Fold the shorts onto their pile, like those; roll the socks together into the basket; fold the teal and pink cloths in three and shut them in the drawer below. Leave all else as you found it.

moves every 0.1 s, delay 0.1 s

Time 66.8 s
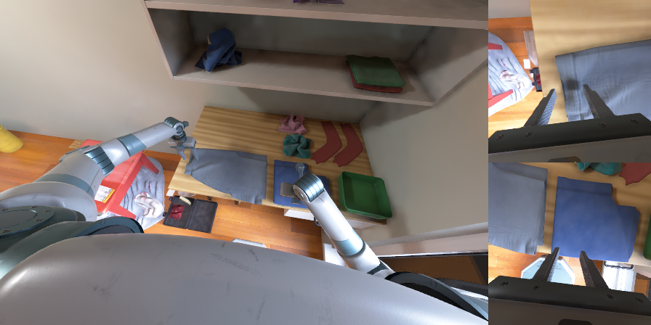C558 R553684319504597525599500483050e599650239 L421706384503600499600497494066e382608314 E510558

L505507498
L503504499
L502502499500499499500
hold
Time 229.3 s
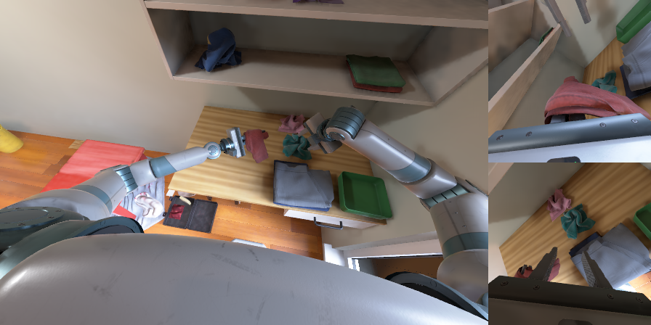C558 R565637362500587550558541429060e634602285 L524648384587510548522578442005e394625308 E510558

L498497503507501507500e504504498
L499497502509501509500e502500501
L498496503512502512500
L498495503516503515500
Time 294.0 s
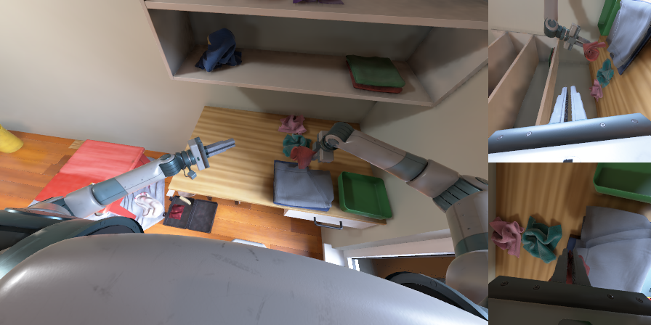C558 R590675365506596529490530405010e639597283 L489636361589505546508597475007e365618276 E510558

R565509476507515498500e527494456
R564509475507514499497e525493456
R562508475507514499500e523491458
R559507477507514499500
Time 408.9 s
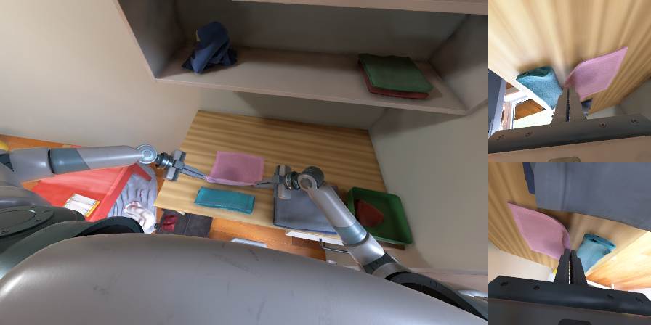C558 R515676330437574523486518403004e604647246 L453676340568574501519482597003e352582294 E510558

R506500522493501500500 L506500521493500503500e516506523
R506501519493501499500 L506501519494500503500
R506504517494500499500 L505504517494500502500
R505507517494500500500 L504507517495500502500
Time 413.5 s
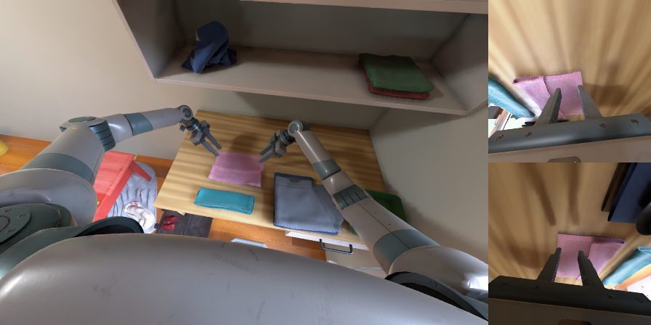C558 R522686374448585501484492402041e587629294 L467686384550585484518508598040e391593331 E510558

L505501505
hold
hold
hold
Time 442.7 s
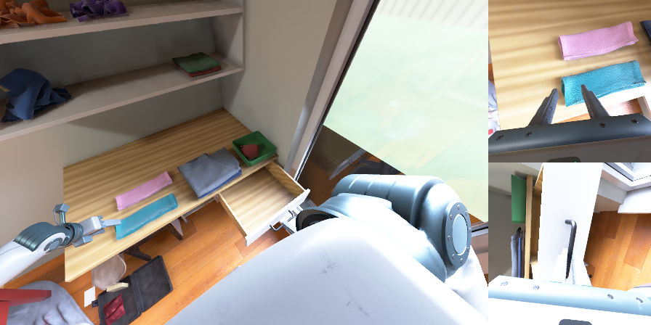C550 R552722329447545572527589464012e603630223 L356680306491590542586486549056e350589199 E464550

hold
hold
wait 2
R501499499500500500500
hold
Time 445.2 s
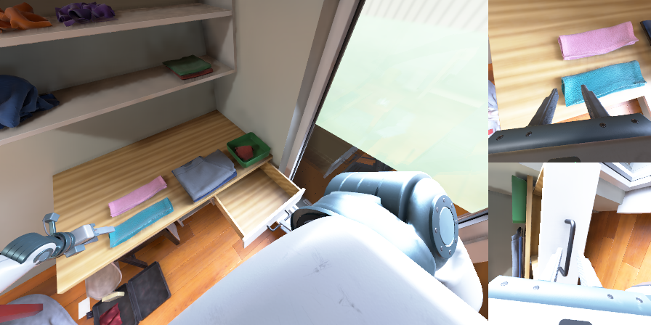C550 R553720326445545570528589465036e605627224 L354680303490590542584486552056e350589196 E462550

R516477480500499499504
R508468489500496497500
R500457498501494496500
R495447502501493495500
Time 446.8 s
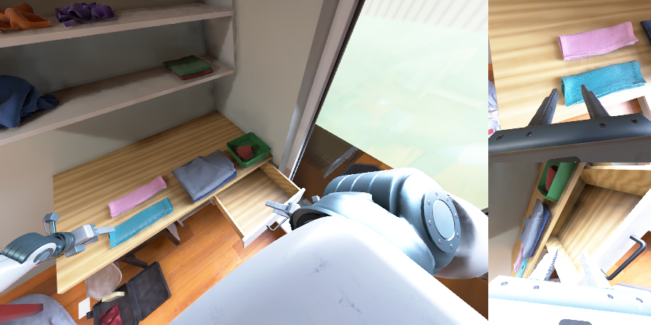C550 R530686338438559552561578485058e639604269 L354680303490590542584486552056e350589196 E462550

R453495529501489491500e478506595
R454495526501489491500e473505586
R456494523501489491500e470505575
R459494518501489491500e469505564
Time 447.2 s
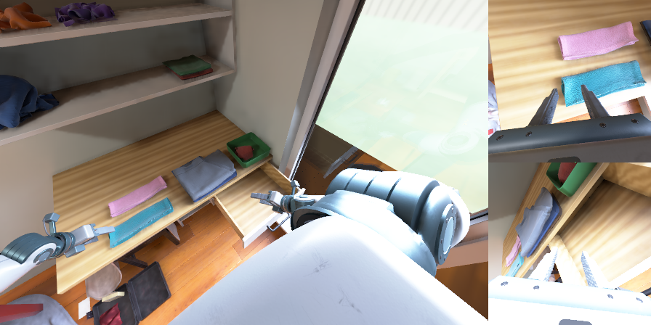C550 R514685348439565545571570494058e633607301 L354680303489590542584486552056e350589196 E462550

R461493511501489492500e469506553
R461493505501489492500
R459492498501488492500
R456491492501488491500
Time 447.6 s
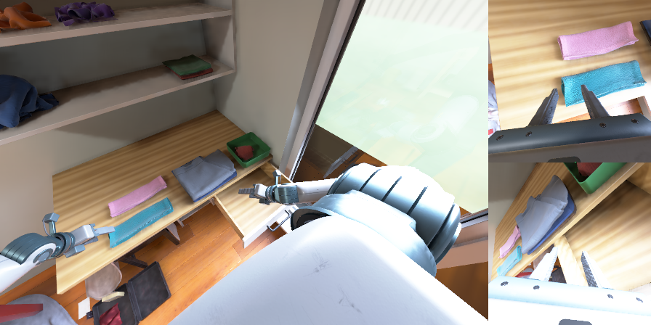C550 R500683353440571538578563505058e622609321 L354680303489590542584486552056e350589196 E462550

R453491486501489491500
R450490482501489492500
R448491479501489492500
R446491477501489492500e438533518
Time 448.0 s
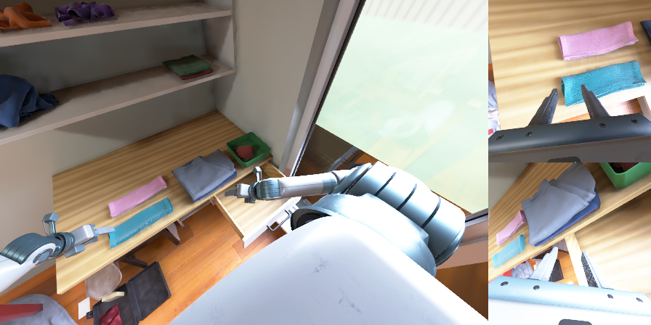C550 R481680347444577531583553518058e604621330 L354680303489590542584486552056e350589196 E462550

R445491475501489491500
R445491476501489491500
R446492477501489491500
R447494478501489492500
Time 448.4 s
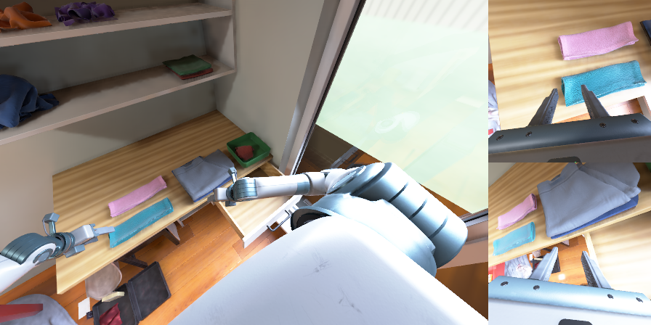C550 R464677340448582526585545529058e586630334 L355680303489590542584486552056e351589195 E462550

R449495481501490492500e428513511
R451496485501490492500
R453498490501490492500
R454500495501490492500 L501500499498499499500
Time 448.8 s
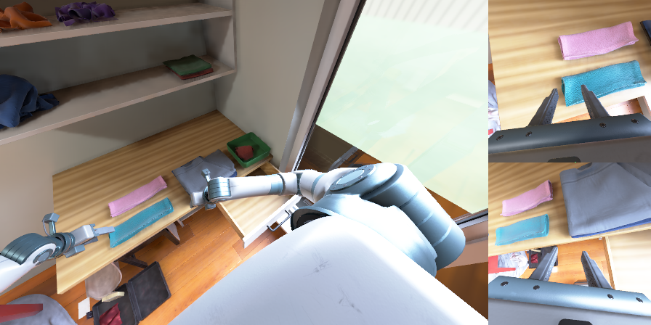C550 R446676334454586521585536540058e561636338 L355680303490590542584486552056e351589196 E462550

R455503499501491493500 L502501498497498498500
R454504504501491493500 L502501498497498497500
R453507506501491493500 L503502499497498498500
R453508508501492494500 L503502499497499498500
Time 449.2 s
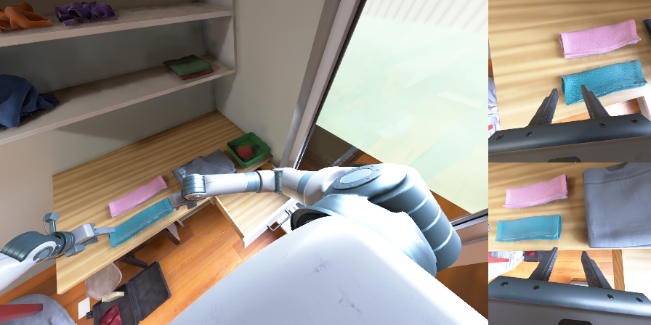C550 R430678334460590517582527550058e541635340 L355681302491592539583485554056e351589196 E462550

R455509509501492494500e448486504 L503503499497499498500
R458509509501492494500 L502503498496498497500
R462507510501491494500 L503503499
R467506508501491494500 L503503499497498498500
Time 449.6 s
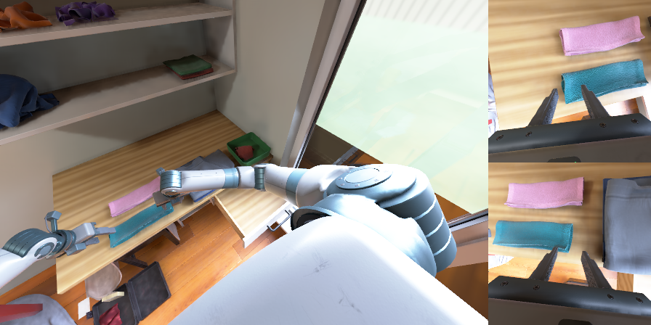C550 R412682337467593514578519559058e518629341 L356682302493593535581485556056e351589199 E462550

R477504506501493495500 L503502499497499498500
R488502502 L502500499498499499500
L502499499
R501499500
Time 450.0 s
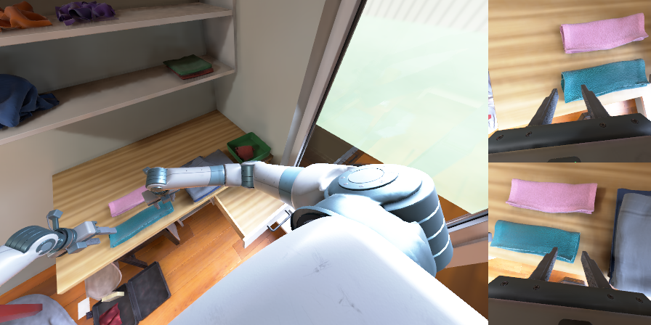C550 R406683339470595513575515564058e511626341 L356683302495594532580485558056e352589200 E462550

hold
R501499500500500500500
R501499500
R500501501 L501501501
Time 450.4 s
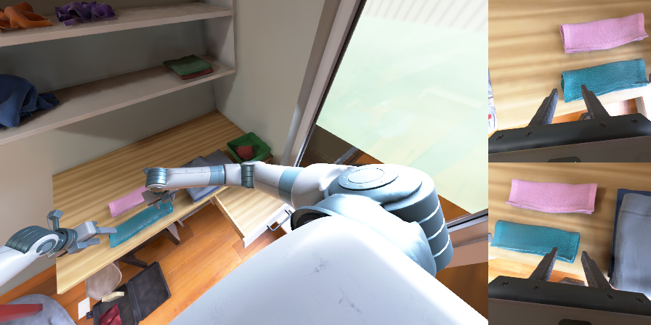C550 R406683339470595513575515564058e510627341 L356683301494594533580485558056e351589200 E462550

R499506502 L500506502
R497512504 L500511503
R496517505 L499516504
R495519506 L498518504
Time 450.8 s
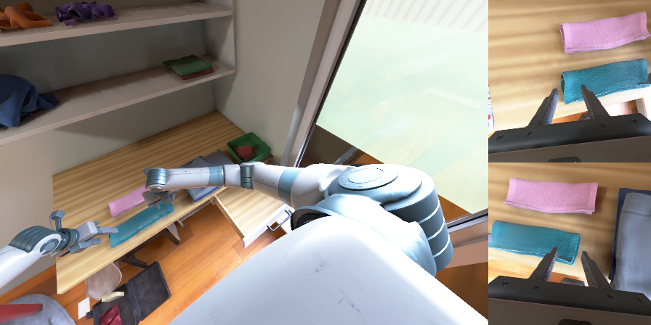C550 R405686340470595513575515564058e510627340 L356686302494594533580485558056e352590201 E462550

R495520505 L498519504
R495519505 L499518504
R496516505 L500516504
R498512504 L500511503
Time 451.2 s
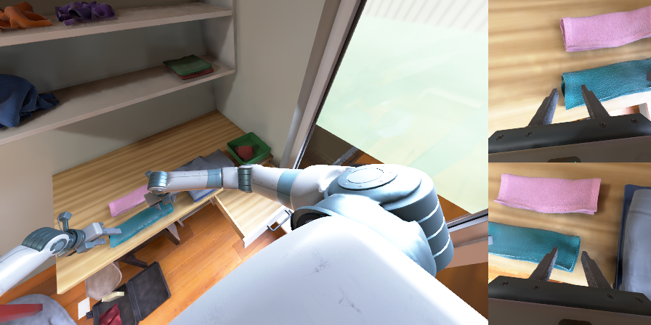C550 R403693342471595513575515564058e508628338 L355693304495594532580485558056e353594204 E462550

hold
L501501500
hold
hold
hold
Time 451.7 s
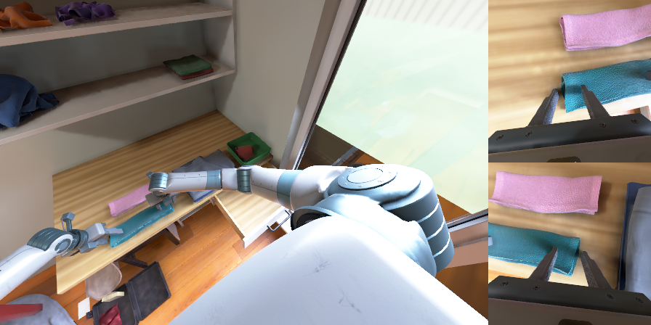C550 R402695342470595513575515564058e507628337 L354695304494594533580485558056e354596205 E462550

hold
R501498500
L502498501
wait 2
L501499500
hold
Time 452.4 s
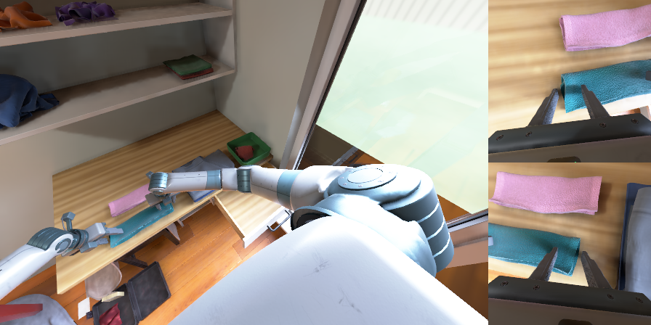C550 R402695343470595513575515564058e507628337 L355695305494594533580485558056e354596205 E462550

hold
R502501500 L501500499
R502502500 L501502500
R502504500 L501503500
R501504500 L502504500
R501504500 L502504499
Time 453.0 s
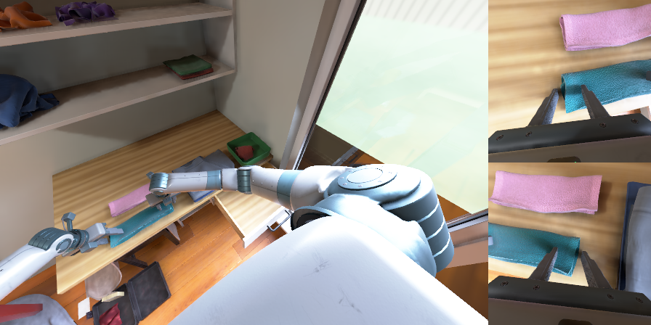C550 R402696343470595513575515564058e508629337 L354696305494594533580485557056e354596206 E462550

R501504500 L502504499
hold
R501503500500499500492 L502503500499500499493
R500503499 L503503500
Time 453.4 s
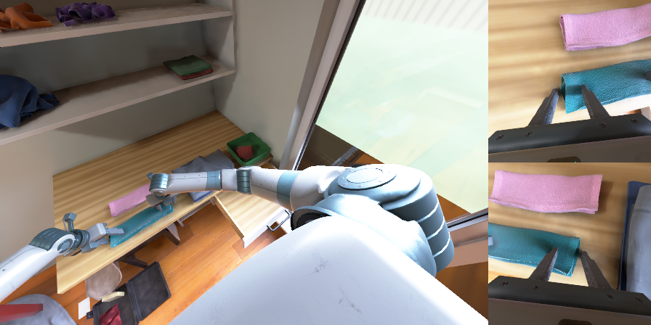C550 R402697343470595513575515564058e506629337 L354697305494594533581485557056e354597206 E462550

R498503497500500501491 L504503502500500499485
R497502497500500501500 L505502503
R497502497500500500490 L505502503500500500490
R496502496 L506502503500500500490
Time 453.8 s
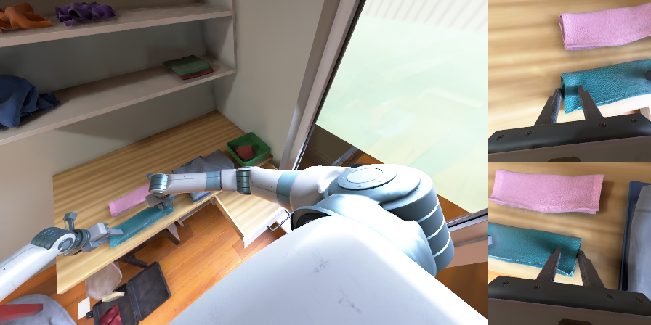C550 R401697343470594513575515565042e506629337 L355697305495594533580485558041e354597207 E462550

R498502497500500500492 L505502502499500501493
R498503497 L506502502
R498503497500500500492 L506503502499500501490
R498503497 L506503503500500500500
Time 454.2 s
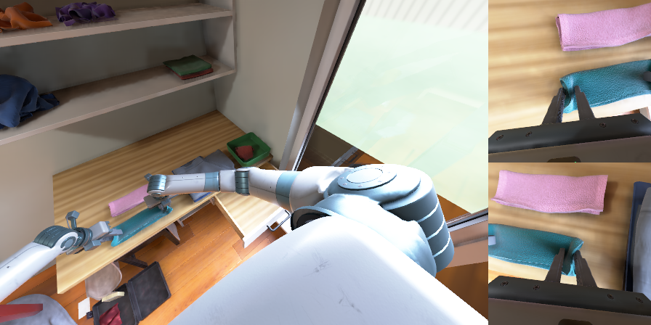C550 R400697341469594513575515565024e505629336 L356697307494594532580485558025e355597208 E462550

R498503497500500499491 L505504502500500500493
R497503497 L506503503
R498504497500500499495 L506503502499500500494
R497504497500500499495 L506503503499500500494
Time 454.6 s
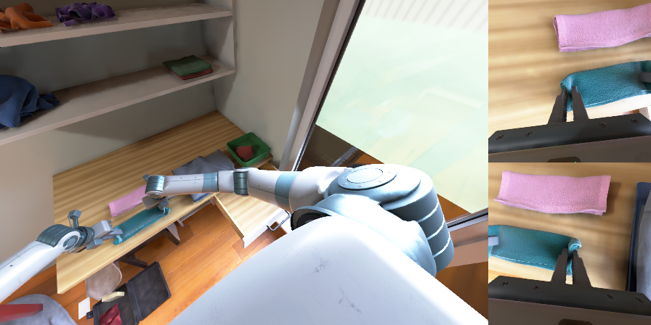C550 R398697340469594513575516565011e503629335 L357696308494594533580485557011e355598208 E462550

R498504497500500500495 L506504502
R498503497500500500495 L505504502
hold
L503504500
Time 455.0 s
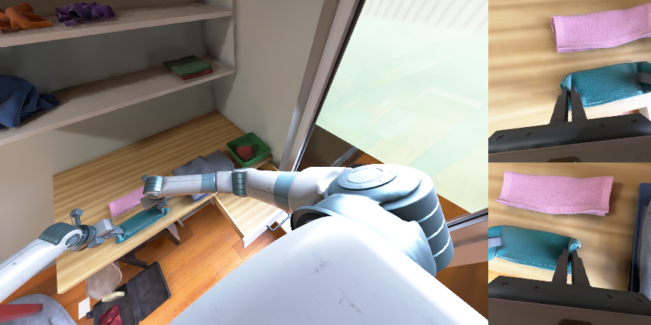C550 R397696340470594513575515565009e502629334 L358696309494594533580485558007e355598209 E462550

R501503499 L502503500
hold
L502503500
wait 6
R503498499 L503499499
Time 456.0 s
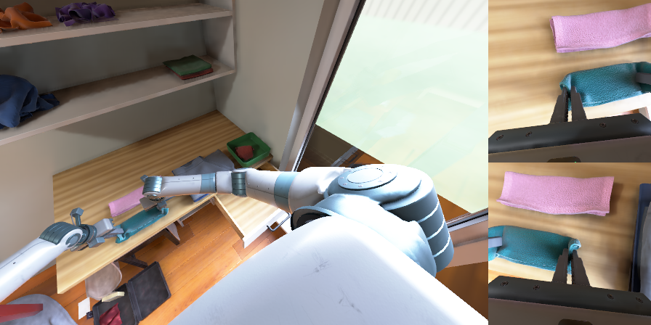C550 R397696339470594513575515565009e502629334 L359696309494594532580485558007e355598210 E462550

R504493498500500499500 L504494498
R505487497 L504488497
R505483497 L505483497
R506478497501501500500 L505478497500500501500
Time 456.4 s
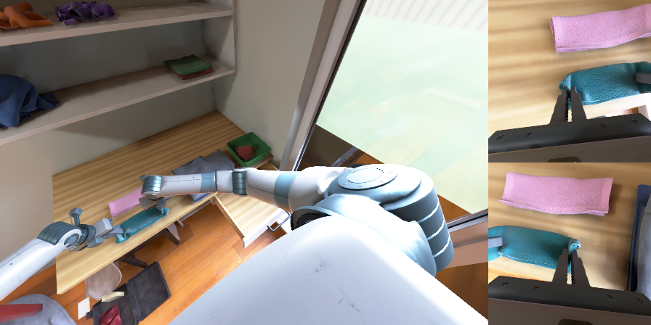C550 R398693338471595513575514565008e504628335 L360693308494595532580485558007e355596207 E462550

R506476497 L506476497
R506477497 L505476497
R506478497500500499500 L504478497
R505481497 L504481497499500500500
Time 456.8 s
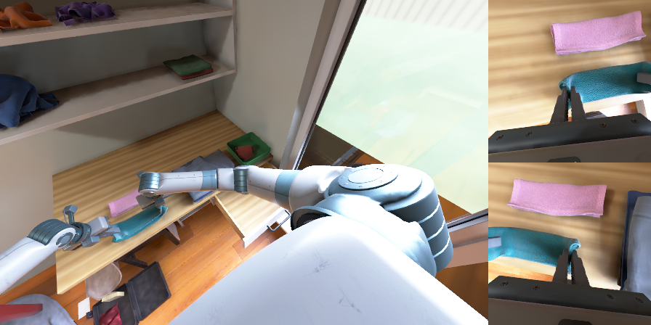C550 R400685337471595514575514565008e504627337 L361685307494594532580486558007e353593206 E462550

R504484498 L504485497
R503489499 L503490498
hold
hold
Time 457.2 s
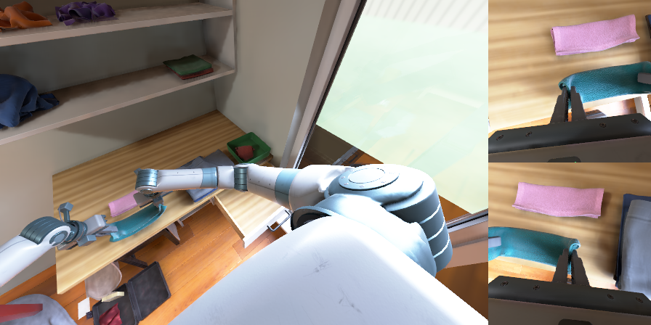C550 R401681337471595514575513564008e504626338 L362681306494595531581486558007e352592205 E462550

hold
R511499497500499500500 L511498496500498500500
R520498494501498500500 L521497492500497501500
R531497491501497500500e524505508 L533497488500496501500e502504499
R536496489e528505509 L540496486499497501500
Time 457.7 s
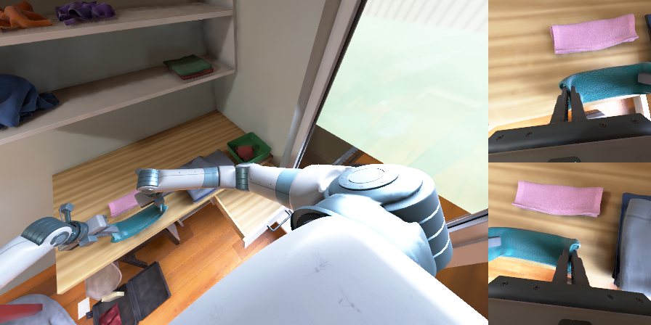C550 R404681336472595514575513565008e507627338 L365681305493595531580486559007e353592204 E462550

R542496489500497499500 L545496484499497501500
R544497488500497499500 L548496483499497501500
R546497487500497499500 L550496482500496500500
R547497486500497499500 L552496482500496500500
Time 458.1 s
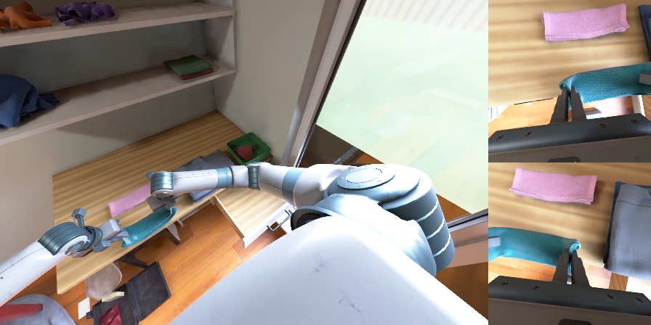C550 R416680332471595514573512568008e518629342 L379680300490595530577488562007e353595204 E462550

R548496486500497499500 L552496482499496500500
R547496487500496499500 L551495482499496501500e509517513
R544496488500496499500 L548496483499496501500e510517515
R541497489500496499500 L544496484499496501500e511517515
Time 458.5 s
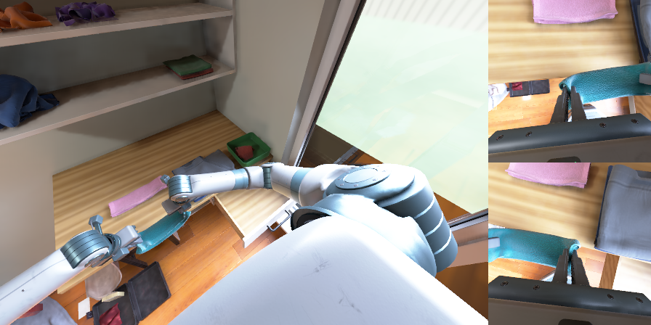C550 R432679328471595513570511570008e531631343 L396679294489595529574489566007e356601206 E462550

R536497490501497499500 L539497486499496501500e511517514
R530498491501497499500 L532497488
R519498494 L521498492500497500500
hold
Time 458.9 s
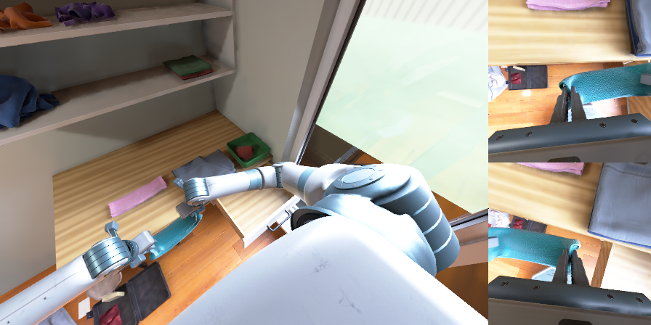C550 R446678324472595513567510573008e543632344 L411678289486595528572490569007e360608211 E462550

hold
hold
hold
hold
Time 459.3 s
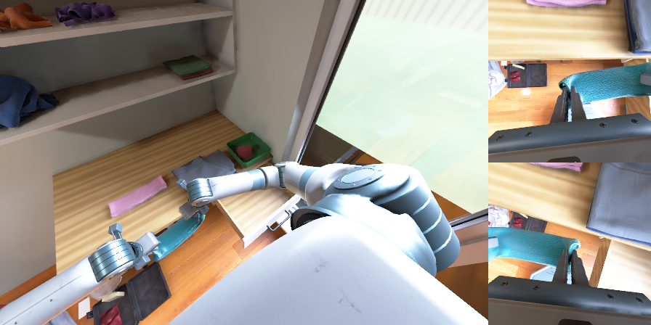C550 R447678324472595513567510573008e543632344 L413678288486595528571490570007e361608211 E462550

hold
B502502492
R501499499500499500500 B507507477
B513513459
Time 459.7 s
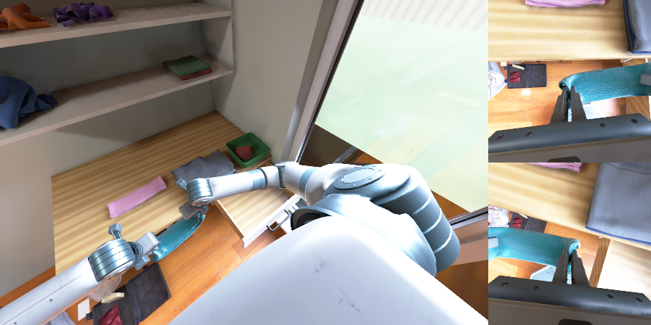C550 R447678324472595513567510573008e542632345 L412678288486595528571490570007e361608210 E462550

B519518445
B522521436
B523522434
B521520437
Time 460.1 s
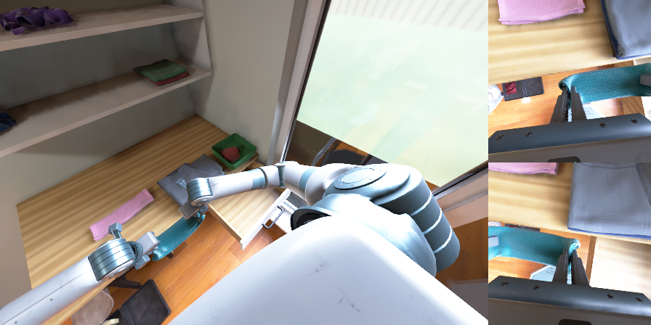C550 R447678324472595512566510574008e542631345 L412678288486595528571490570007e363608207 E462550

B518516447
B512511461
B506506480
L503498499500501501500
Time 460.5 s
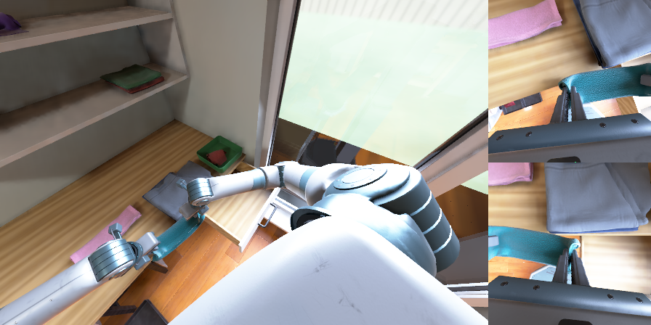C550 R447678323472595512566510574008e544631344 L413678288486595528570490570007e362608209 E462550

hold
R501499499500501500500 L501499499
hold
hold
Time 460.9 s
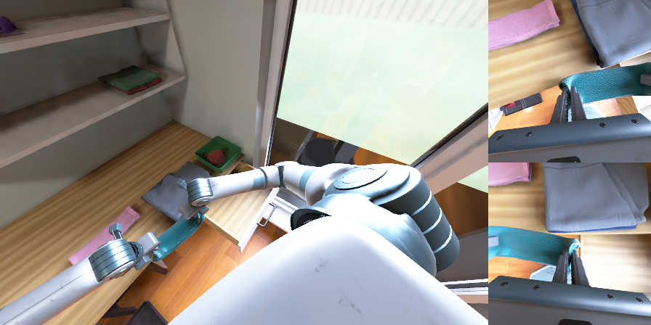C550 R447678324472595513566510574008e543632345 L412678288486595528571490570007e360608212 E462550

R500500500500501500500
hold
hold
hold
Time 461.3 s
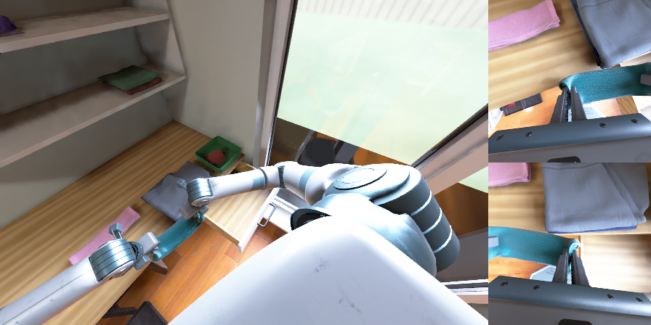C550 R447678324472595513567510574008e544632344 L412678288486595528571490570007e361608211 E462550

hold
R510500506500500500500 L511500505500499500500
R521501513500499500500 L523501511500498500500
R533501520500498499500 L536501518499498500500
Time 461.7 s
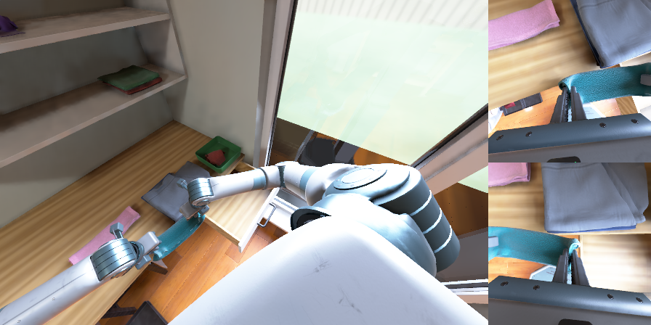C550 R448678325472595513567510574008e544631345 L414678289486595528570490570007e361609212 E462550

R539501524500497499500 L542501521499497501500e526521545
R544501527500497499500 L548501524499497501500e531521549
R547502529 L551502525e536521551
R550502531500498499500 L554502527499498500500e542522550
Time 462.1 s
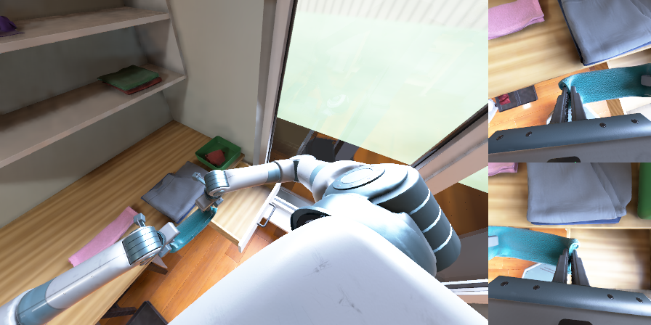C550 R461679333472595512564509576008e558627348 L428679296484595526568491573007e369616226 E462550

R551503532500498499500 L556503527499497500500e545521550
R551502533501497499500 L556503528e549518548
R551503533501497499500 L556503528500497500500e550515545
R550503532500497499500 L554503528500497500500e550512541
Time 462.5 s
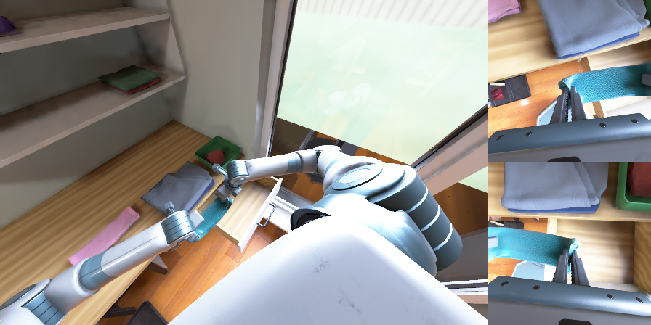C550 R479680344473596511562509578008e578617351 L447680306484596524565492575007e385623243 E462550

R547503531500497499500 L552503527500497500500e549510538
R543503529500497499500 L547503525500497500500e546507533
R539504526501497499500 L542504524500497500500e543505528
R535504525 L538504522e540503524
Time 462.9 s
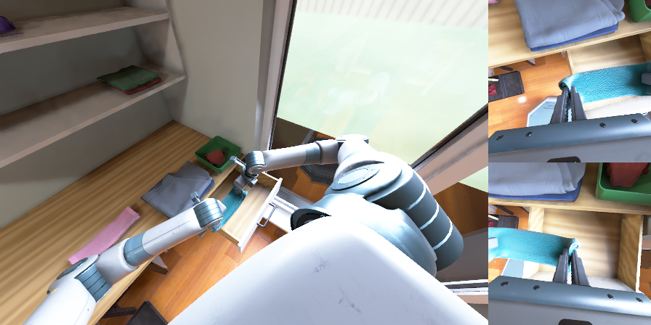C550 R494681355473596510559508580008e594604352 L465681316482596523562493578007e402627257 E462550

R532505523501498499500 L535506521500498500500e538502521
R530507523501498500500 L533507520500498500500e537501519
R529509522501498500500 L532509520500498500500e536500518
R528510522501498500500 L531509520500498500500e535499516
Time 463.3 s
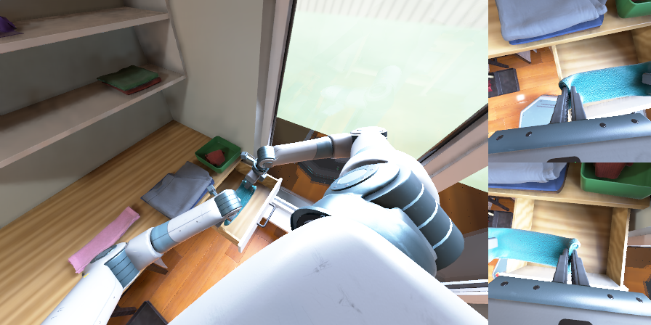C550 R506684364473596510557507582008e603595351 L477684324482596522560493579007e415628265 E462550

R527510521501498499500 L529510519500498500500e534499515
R525509520501498499500 L526509518500498500500e533498513
R523509518501498499500 L524509516500498500500e531498511
R520508515 L522508514500498500500e528497510
